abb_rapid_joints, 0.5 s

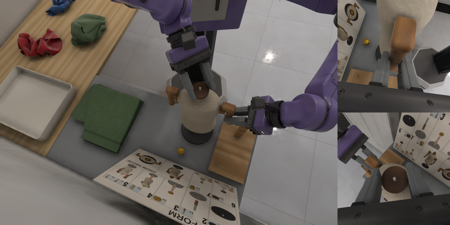R joints 143 33 65 114 80 59 40, 515 -12 1123, 63 33 -70, 46 -89 0, 46. L joints 105 39 74 78 124 87 -105, 546 80 999, -22 -70 -68, -95 31 -1, 20. Torso joints 683. Base. Camera 757 -38 1559, -38 -12 -92, -3 99 -12
T_ROB_R: MoveAbsJ [142.5,33.1,65.4,113.6,79.9,59.1,39.9], vmax, fine, tool0;
T_ROB_R: g_MoveTo 45.9;
T_ROB_L: MoveAbsJ [105.2,38.5,74.1,77.7,123.6,87.4,-105.3], vmax, fine, tool0;
T_ROB_L: g_MoveTo 19.7;
Set_torso [683.1];
Set_base [0.0,0.0,0.0];

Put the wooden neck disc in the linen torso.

T_ROB_R: MoveAbsJ [142.6,33.1,65.4,113.5,80.0,59.2,39.8], vmax, fine, tool0;
T_ROB_R: g_MoveTo 60.9;
T_ROB_L: MoveAbsJ [105.3,38.5,74.1,77.7,123.6,87.3,-105.2], vmax, fine, tool0;
T_ROB_L: g_MoveTo 0.0;
